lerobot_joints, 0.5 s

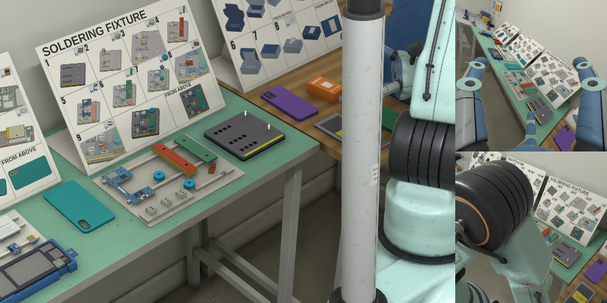R joints 63 27 136 63 98 -79, 271 -100 1083, 58 81 -7, 81 -58 -4, 142, tips 0 -82 147, 71 41 147, -71 41 147. Torso joints 280. Base. Camera -630 849 1841, 65 -48 -59, -59 -81 1
{"j1.pos": 63.4, "j2.pos": 27.2, "j3.pos": 136.3, "j4.pos": 63.4, "j5.pos": 98.0, "j6.pos": -78.9, "grip.pos": 100, "thumb_x.pos": 0.0, "thumb_y.pos": -81.8, "thumb_z.pos": 146.7, "index_x.pos": 70.7, "index_y.pos": 40.7, "index_z.pos": 146.7, "middle_x.pos": -70.7, "middle_y.pos": 40.7, "middle_z.pos": 146.7, "t1.pos": 280.0, "forward.pos": 0.0, "left.pos": 0.0, "turn_left.pos": 0.0}

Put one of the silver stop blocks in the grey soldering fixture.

{"j1.pos": 63.5, "j2.pos": 27.0, "j3.pos": 136.6, "j4.pos": 63.3, "j5.pos": 97.9, "j6.pos": -79.2, "grip.pos": 100, "thumb_x.pos": 0.0, "thumb_y.pos": -81.8, "thumb_z.pos": 146.7, "index_x.pos": 70.7, "index_y.pos": 40.7, "index_z.pos": 146.8, "middle_x.pos": -70.7, "middle_y.pos": 40.7, "middle_z.pos": 146.8, "t1.pos": 280.0, "forward.pos": 50.9, "left.pos": -45.4, "turn_left.pos": 6.2}
